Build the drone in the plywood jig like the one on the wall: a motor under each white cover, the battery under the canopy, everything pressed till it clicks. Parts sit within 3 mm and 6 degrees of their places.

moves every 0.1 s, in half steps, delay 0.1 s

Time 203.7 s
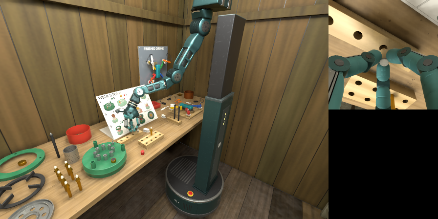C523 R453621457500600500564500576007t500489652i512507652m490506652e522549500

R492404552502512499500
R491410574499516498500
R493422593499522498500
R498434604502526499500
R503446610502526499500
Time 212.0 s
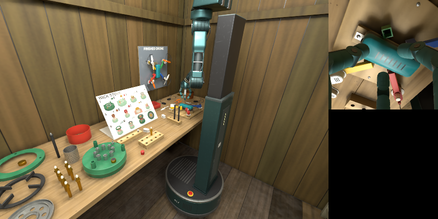C523 R549612576502600500584498445043t500470653i526515653m474515653e558558501

R436500484499438503500
R439500481499438503500
R440500478499438503500
R440500474498438501500
R443500470498438501500
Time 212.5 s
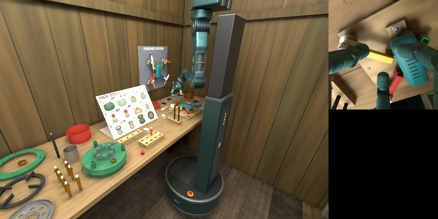C523 R532612571502600501600498502043t500470653i526515653m474515653e562559506

R446500467499438503500
R447500464499438503500
R447500460498440501500
R450500456498438501500
R454500455499438503500
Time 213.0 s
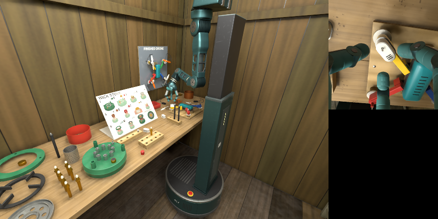C523 R517612560501600501581499558043t500470653i526515653m474515653e563559513

R459502452502440504500
R461504452505440507500
R464508448507440510500
R470514446507440512500
R473526444503442507500
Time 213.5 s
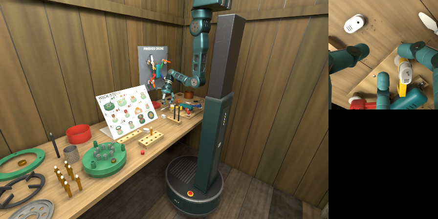C523 R506614546493600505535498593043t500470653i526515653m474515653e564559514

R476536445499444498500
R479544452496450491500
R483550462495458489500
R489550474495472489500
R494544485497484493500
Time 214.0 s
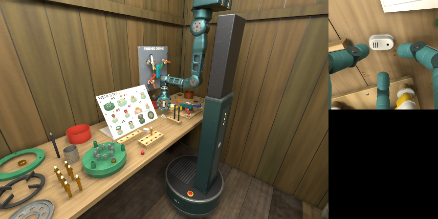C523 R501626534499600501493499600043t500470653i526515653m474515653e558559519

R499526492498494496500
R501508497
R500500500500500500500
hold
R501502502
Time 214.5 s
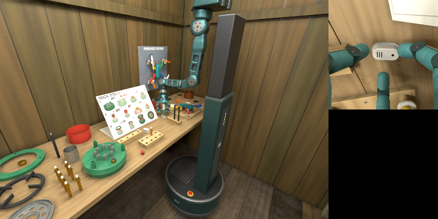C523 R501629533500600500490500599043t500470653i526515653m474515653e556559520

R501518506500506500500
R500534511500512500500
R500540509500510500500
R499536503
R500520500
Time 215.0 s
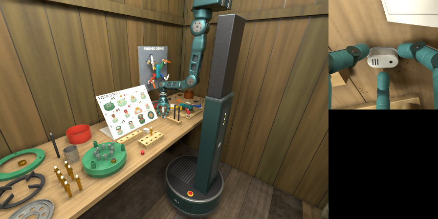C523 R501638535500600500496500600043t500470653i526515653m474515653e555559521

hold
R500500500
Rt500503500i497498500m503498500
Rt500505500i495497500m505497500
Rt500505500
Rt500505500i495497500m505497500
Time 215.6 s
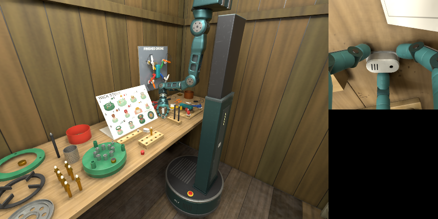C523 R501638535500600500496500600036t500474653i523513653m477513653e555559521

Rt500505500i495497500m505497500
Rt500505500i495497500m505497500
Rt500501499i498499499m502499499
Rt500504498i495497497m506496497
Rt500507497i491495495m510494495
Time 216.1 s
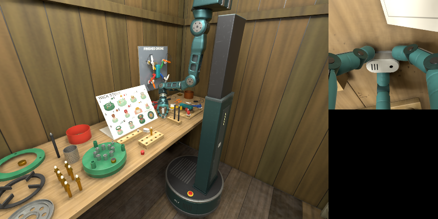C523 R501638535500600500496500600028t500478653i519511653m480512653e555559521

Rt500509497i489494495m513493494
hold
Rt500507497
hold
hold
R501480502500502500500
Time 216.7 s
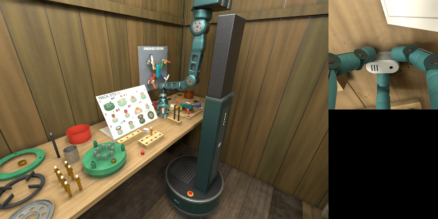C523 R501638535500600500496500600025t500480652i518510652m481511653e555559521

R501456508500504500500
R508442523501512502500
R514436537502522505500
R526432554506534515500
R537432569510544524500
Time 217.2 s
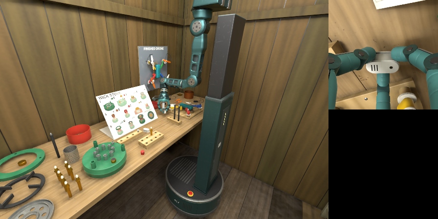C523 R503625541496600502509499600025t500480652i518510652m481511653e561559518

R549438577512552523500
R558446582512556517500
R567454578510558513500
R573462573508560509500i490496496m513493494
R582468567507560506500i490496496
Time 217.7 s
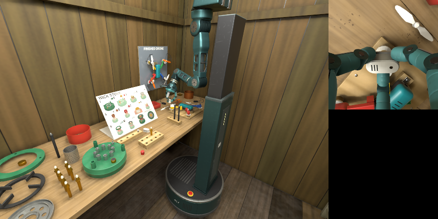C523 R518609562483597517556496582025t500480652i518510652m481511653e564558506

R589474559506560504500i489496496
R594480550503562503500i489496495
R600486543501562502500i489496495
R603490531498562501500i489496495
R606494521497562499500i489496495
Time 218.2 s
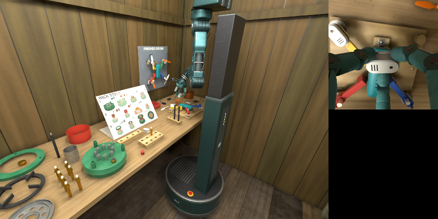C523 R544603577492596526592497539025t500480652i518510652m481511653e557558504

R607500510495562498500i489496495
R607506501493560499500i489496495
R602514492487558501500i489496495
R597524486484556503500i489497495
R582532482480548504500i489497495
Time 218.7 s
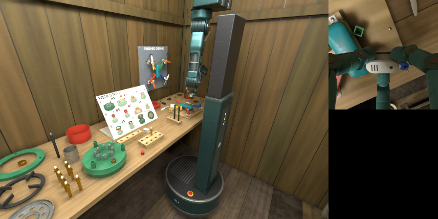C523 R572604577504598519599499484025t500480652i518510652m481511653e553559509

R564538483479538507500i489497495
R544542485479526507500i489497496
R526540491483516505500i489497496
R512524497490506502500i489497495
R504508498496502502500i489497495
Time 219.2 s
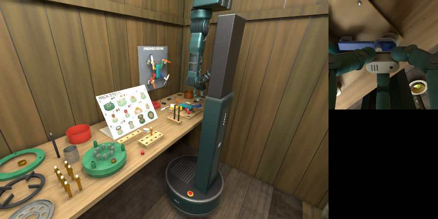C523 R585615573500600501591500458025t500480652i518510652m481511653e557559516

Ri489497495
Ri489497495
R500502500i489497495
R501518502499500498500i489497495
R502532504499502498500i489497495
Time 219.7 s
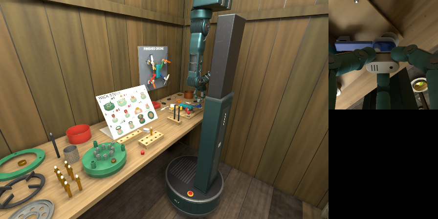C523 R586616573500600500591500458025t500480652i518510652m481511653e557559516

R501526502i489497495
R500518500i489497495
R500518500i489498495
R500520500i489498495
R500512500i489498496
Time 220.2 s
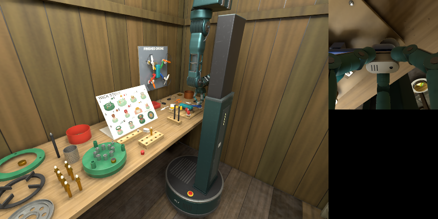C523 R586622573500600500590500457025t500480652i518510652m481511653e558559517

Ri489498496m513493493
Ri489498496
Ri489498496
Rt500505498i492498497m510495496
Rt500502499i497499499m503498499
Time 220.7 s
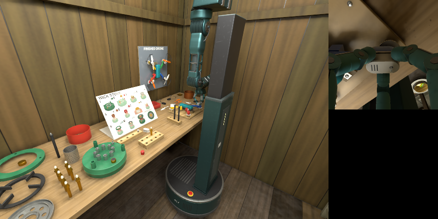C523 R586623573501600500590499457025t500480652i518510652m481511652e558559517

Rt500499500i501500500m499500500
Rt500499500i501501500
Rt500498500i502501500m499501500
Rt500498500i502501500m498501500
Rt500494500i505503500m495503500
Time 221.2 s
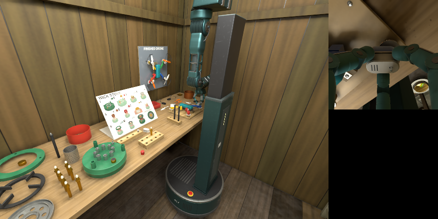C523 R586623573501600500590499457030t500477652i520512652m478512653e558559517

Rt500493500i506503500
hold
hold
R500496500
R498478501
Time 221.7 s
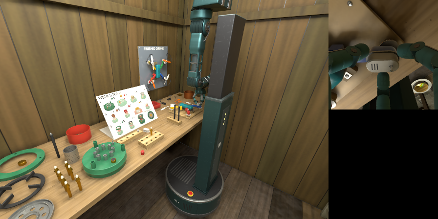C523 R586623573501600500590499457043t500470652i526515652m474515653e558559517

R491460500500498500500
R464458498500486500500
R433466497500472500500
R404480494498460501500
R385492492498450501500
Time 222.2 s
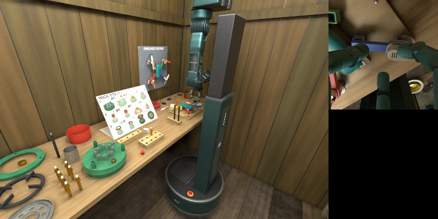C523 R572614572501600499597499475043t500470652i526515652m474515653e555559511

R376500491501442502500
R374502492501438502500
R375502494499438503500
R373502495499442503500
R373502495499446503500
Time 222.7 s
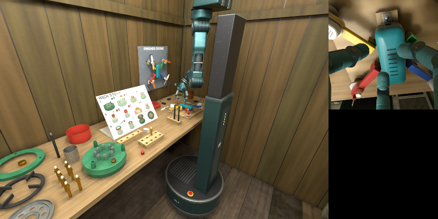C523 R538614570502600500595498531043t500470652i526515652m474515653e560559510

R372502493500450504500
R370504494500458504500
R370504494499464503500
R372506493499468503500
R373512495499472503500
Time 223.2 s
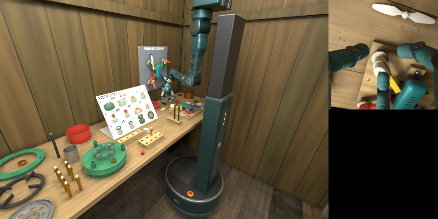C523 R503615568502600500576499565043t500470652i526515652m474515653e554559526

R376520496499478503500
R379526494499482503500
R393528495502486504500
R410530498502490504500
R434530499499494503500
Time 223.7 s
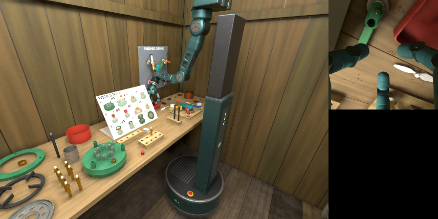C523 R473622566501600500564499577043t500470652i526515652m474515653e535553538

R454526499499496503500
R476516500
hold
hold
hold
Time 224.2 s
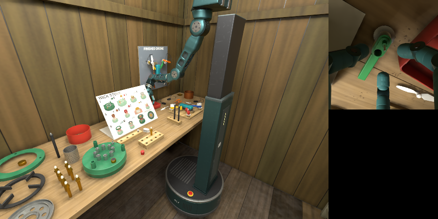C523 R467626566500600500563500578043t500470652i526515652m474515653e529550541

R501514502500498500500
R501530502
R500538500500498500500
R500540500
R500534500
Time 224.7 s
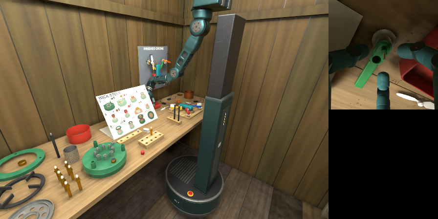C523 R467634566500600500562500579043t500470652i526515652m474515653e526548544

R500524500
hold
R500502500
hold
Rt500502500i498499500m503498499
Rt500505500i496498500m505497499
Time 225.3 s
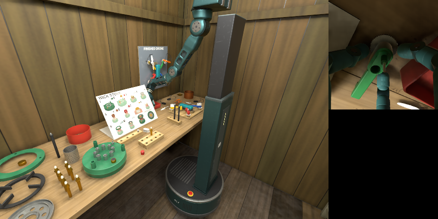C523 R467637566500600500562500579042t500471652i526515652m474515653e524547545

Rm505497500
Rt500504500i496498500m504498500
Rt500504500i496498500m504498500
Rt500504500i496498500m504498500
Rt500504500i496498500m504498500
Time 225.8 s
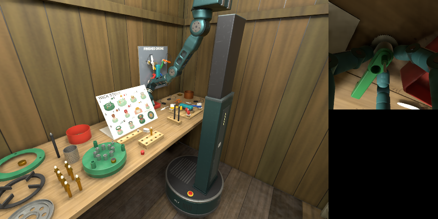C523 R467637566500600500562500579029t500477653i520512653m481511653e524547545

Rt500501499i499499499m501499499
Rt500504498i495497497m505497497
Rt500507496i491495495m510495495
Rt500509496i490494495m511494495
Rt500508497
hold
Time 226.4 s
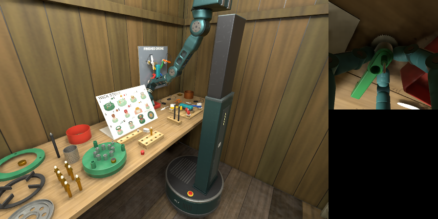C523 R467637566500600500562500579026t500478652i519511651m482510652e524547545

Rm509495496
hold
R500498500
R500484500
R504466500
R515448504500502500500
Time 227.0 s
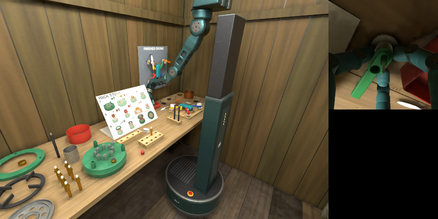C523 R467634566500600500562500579026t500478652i519511651m482510652e526549543

R532438508500504500500
R556436513500508500500
R581438515500514500500
R600450515500516500500
R612464512499518498500i492494497m509494496
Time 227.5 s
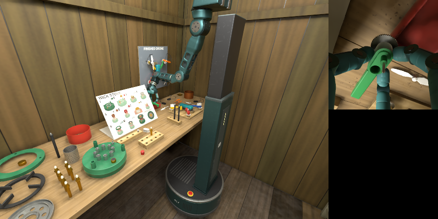C523 R481618569499600500568500574026t500478652i518511651m482510652e543556535

R616474506499520498500
R617482503499522498500
R618488500499526498500
R619494502501530497500
R617498512501534497500t500509497i492494496m508494496
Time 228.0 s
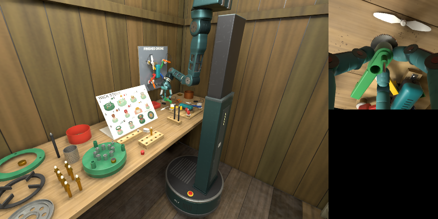C523 R513612570499600500582501558026t500478652i518511652m482510652e559559520

R611500530499538498500i492494496m508494496
R600502554499540498500i492494496m508494496
R588504575501538497500i492494496m508493496
R578506588501534497500i492494496m508493496
R572510589499530498500i492494496m508493496
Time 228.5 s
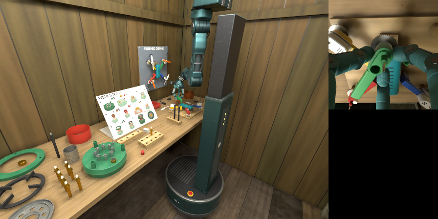C523 R541612583500600500597500526026t500478652i518511652m482510652e559559524

R562522576500524500500i492494496m508493496
R549532557502518499500i492493496m508493496
R532540534501510497500i492493496m508493496
R518540516501504497500i492493496m508493496
R505526507502502499500i492493496m508493496
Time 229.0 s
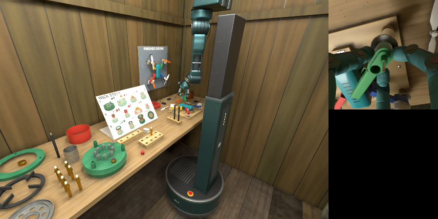C523 R554620599500600499600500509026t500478652i518511652m482510652e562558536

Ri492493496m508493496
R500500500i492493496m508493496
Ri492493496m508493496
Rt500509496i493493496m508493496
R499506498501500502500i493493496m508493496
R499512498500498504500i493493496m508493496
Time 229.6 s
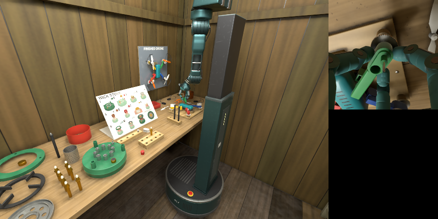C523 R555622599500600500600500509026t500478652i518511652m482510652e562558535

R501514497i493493496m508493496
R502514499i493493496m508493496
R500518500i493493496m508493496
R501518502i493493496m508493496
R500512500i493493496m508493496
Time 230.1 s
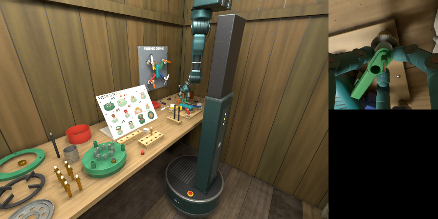C523 R555627599498600500600502509026t500478652i519511652m482510652e562558536

Ri493493496m508493496
Ri493493496m508493496
Ri493493496m508492496
Ri493493496m508492496
R500504500i493493496m508492496
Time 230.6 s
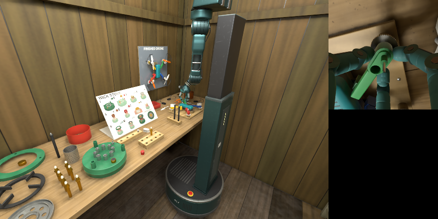C523 R555628599498600500600502510026t500478652i519511652m482510652e562558536

R500506500t500507497i495495497m506494497
R499504503t500502499i498498499m502498499
Rt500499500i501500500m499500500
R500500500t500499500m499501500
Rt500498500i502501500m499501500
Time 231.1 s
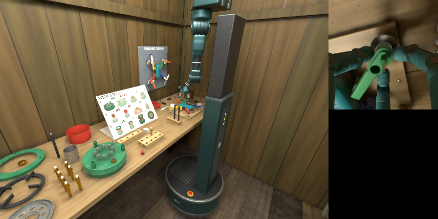C523 R555628599498600500600502510029t500476652i520511652m481511652e562557537

Rt500498500i502501500m498501500
Rt500495500i505503500m495503500
Rt500495500m494503500
Ri504502500
Rt500498500
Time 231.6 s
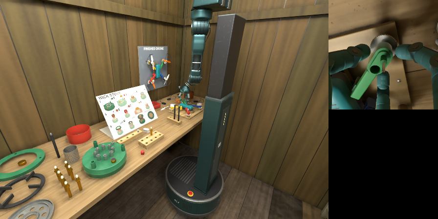C523 R555628599498600500600502509041t500471652i525514652m475514652e562557537

R500498500
R500488500
R500476500
R500472500
R500474496
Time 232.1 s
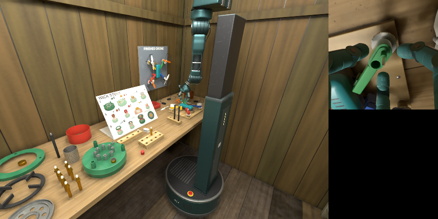C523 R555624599498600500600502510043t500470652i526515652m474515652e562558536

R500486476
R501496454499500498500
R502500445
R503502442501500497500t500503500i499499500m502499500
R503502442t500505500i497498500m504498500
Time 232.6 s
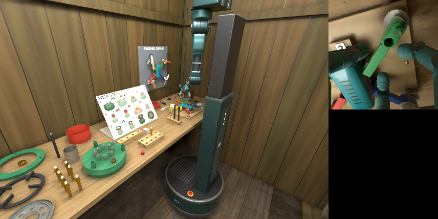C523 R555622587499600500600501510042t500470652i525515652m474515652e560559524

R503502446499500498500t500505500
R502502469t500505500i497498500m504498500
Rt500505500i497498500m504498500
Rt500505500i497498500m504498500
Rt500505500i497498500m504498500
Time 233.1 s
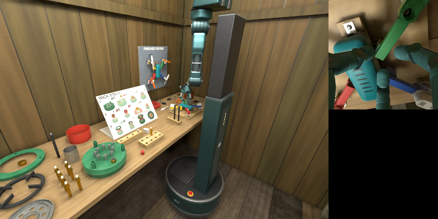C523 R555623580500600500600500510028t500479652i521512652m480511652e559559517

R500500500t500505500i497498500m504498500
Rt500505500i497498500m504498500
Rt500505500i497498500m504498500
Rt500505500i497498500m504498500
Rt500505500i497498500m504498500
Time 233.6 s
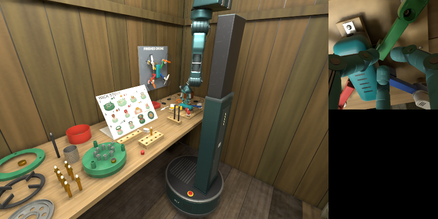C523 R555623580500600500600500510016t500487652i516510652m486508652e559559517

Ri497498500m504498500
Ri497498500m504498500
Ri496498500m504498500
hold
Ri496498500
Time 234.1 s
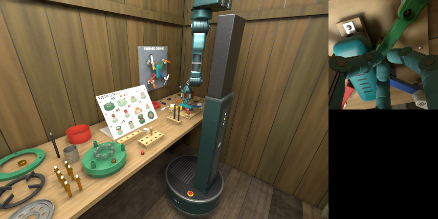C523 R555623580500600500600500510006t500490652i512507652m491505653e559559517

Rt500502499i499499499m502499499
Rt500505497i495497497m506496496
Rt500504500i497498500m504498500
hold
Rt500503501m503498501
Ri496498500
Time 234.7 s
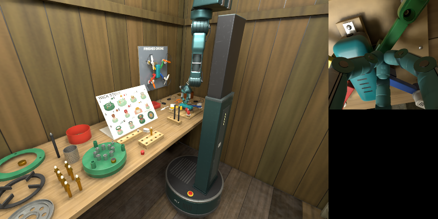C523 R555623580500600500600500510001t500492653i509505653m493504654e559559517

R500508500i496497500
R500516500t500504498i498499498m505497497
R500518500t500507497i495497497m508495496
R500524500t500508496i493496496m509495495
R498530501t500511495i489494494m513492493
